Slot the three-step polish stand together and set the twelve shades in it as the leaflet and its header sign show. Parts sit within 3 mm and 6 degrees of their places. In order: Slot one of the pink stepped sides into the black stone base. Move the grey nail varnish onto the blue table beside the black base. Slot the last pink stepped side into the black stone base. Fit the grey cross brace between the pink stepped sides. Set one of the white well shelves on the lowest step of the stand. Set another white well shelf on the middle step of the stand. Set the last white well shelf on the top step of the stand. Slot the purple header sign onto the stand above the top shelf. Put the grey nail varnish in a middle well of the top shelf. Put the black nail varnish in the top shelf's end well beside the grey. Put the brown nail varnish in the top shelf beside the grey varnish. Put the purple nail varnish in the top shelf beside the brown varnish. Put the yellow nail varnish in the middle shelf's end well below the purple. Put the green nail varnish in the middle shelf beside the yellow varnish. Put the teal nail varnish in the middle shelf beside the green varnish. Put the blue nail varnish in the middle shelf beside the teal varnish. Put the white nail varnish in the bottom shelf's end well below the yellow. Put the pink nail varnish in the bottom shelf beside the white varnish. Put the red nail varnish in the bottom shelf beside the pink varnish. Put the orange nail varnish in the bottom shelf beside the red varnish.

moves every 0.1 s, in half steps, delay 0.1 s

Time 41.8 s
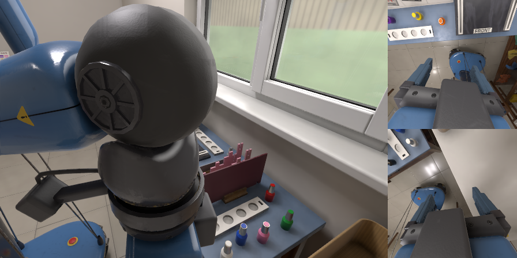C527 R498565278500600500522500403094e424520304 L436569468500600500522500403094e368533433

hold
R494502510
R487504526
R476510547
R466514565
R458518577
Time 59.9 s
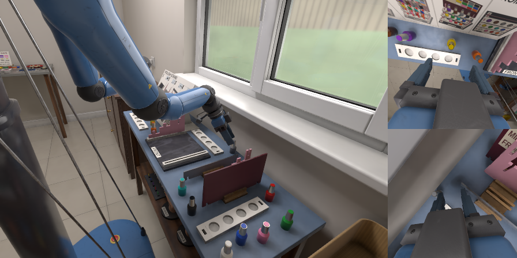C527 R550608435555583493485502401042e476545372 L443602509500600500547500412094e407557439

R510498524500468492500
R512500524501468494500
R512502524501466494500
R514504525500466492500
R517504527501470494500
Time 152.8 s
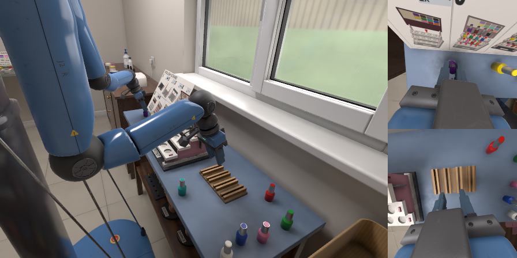C527 R528602391528594519556500417035e449558331 L432621546532594512537500407017e405552460

L505436476
L512424456
L518426436
L523436421
L529446413
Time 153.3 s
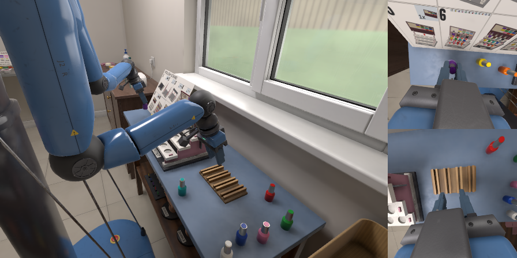C527 R528602391528594519556500417035e449558331 L435603535532594513538500407017e404556447

L533454410
L536460409
L543464410
L549466411
L556470413
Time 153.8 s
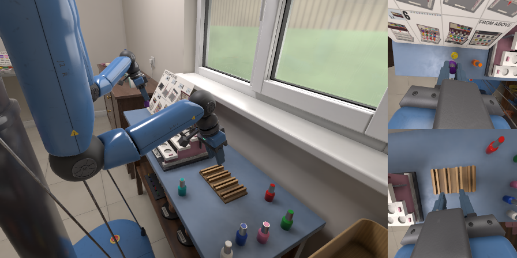C527 R528602391528594519556500417035e449558331 L445591511532594513538500407017e402558429

L563472418
L568476423
L575480427
L581484434
L586492439
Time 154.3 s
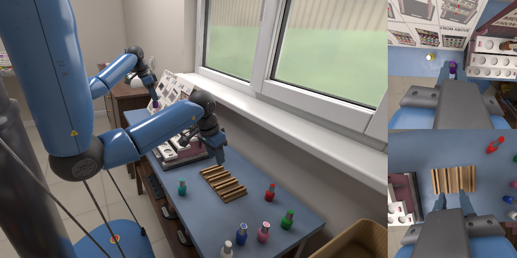C527 R528602391528594519556500417035e449558331 L463584490531594513538500407017e398558425

L589498440
L588508447
L581518452500500500500
L562520465
L540518478
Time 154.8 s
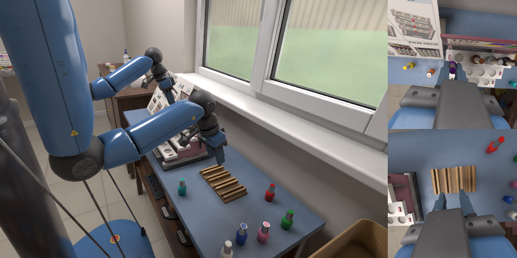C527 R528602391528594519556500417035e449558331 L486586475531594513538500407017e404558429

L521510491
hold
hold
L498510500
L500522500
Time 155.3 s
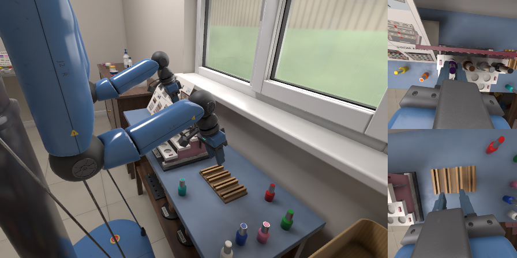C527 R528602391528594519556500417035e449558331 L489588474532594513538500407017e404558430

L500526500
L500524500500500500516
L500516500
L500506500
hold
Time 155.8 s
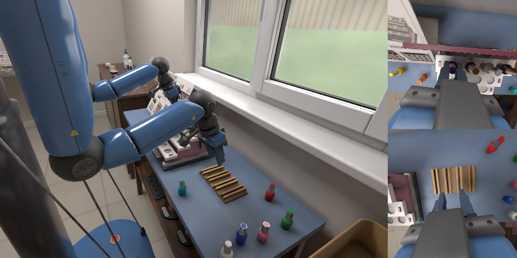C527 R528602391528594519556500417035e449558331 L489594474531594513538500407020e403558429

hold
hold
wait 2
L498478500
L497454503500502500508
L485436516
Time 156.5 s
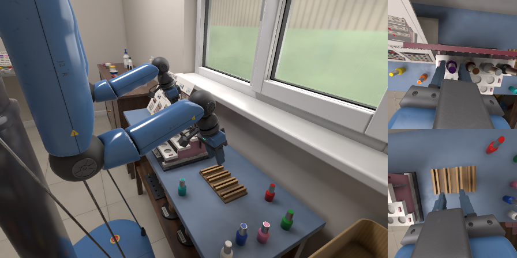C527 R528602391528594519556500417035e449558331 L489590474532594513537500407033e404558429

L468432532500500500500
L449452553
L434480569
L425508575
L427528574
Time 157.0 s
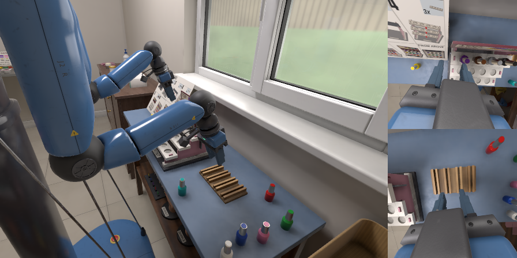C527 R528602391528594519556500417035e449558331 L477579487532594512537500407041e404558431

L432548569
L437562566
L440572561
L443576556
L449578553
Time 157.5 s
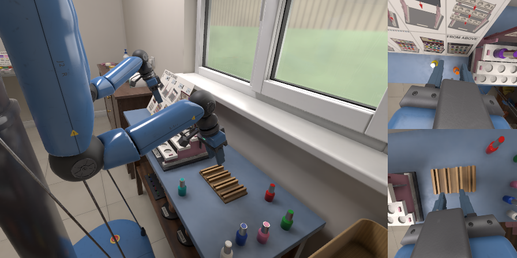C527 R528602391528594519556500417035e449558331 L459594505532594512537499407041e402558430

L454576548
L465560535
L476542522
L490522511
hold
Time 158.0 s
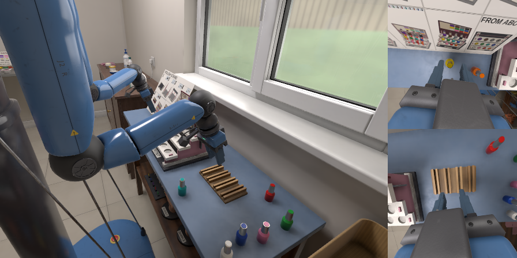C527 R528602391528594519556500417035e449558331 L449610515532594512537500407041e403558433

L500500500
hold
L500502500
L500512500
L500524500
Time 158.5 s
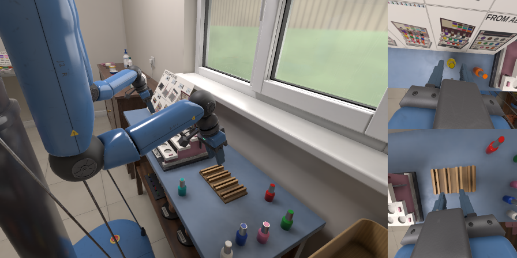C527 R528602391528594519556500417035e449558331 L449611515532594513537500407041e403558433

L500536500
L500542498
L500536500
L500526500500500500460
L500514500500500500460
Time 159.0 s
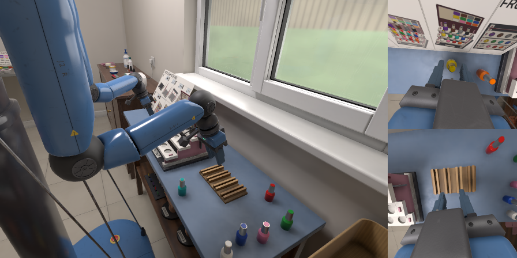C527 R528602391528594519556500417035e449558331 L449620515532594513537500407041e403558433

L500504500500500500460
L500500500500500500467
hold
hold
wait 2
L500478498
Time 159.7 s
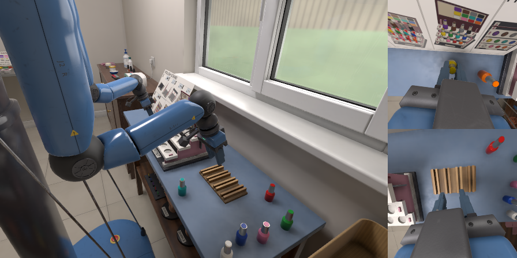C527 R528602391528594519556500417035e449558331 L449621515532594512537500407017e403558433

L501452496
L510428483
L519414467
L529414448
L538424434
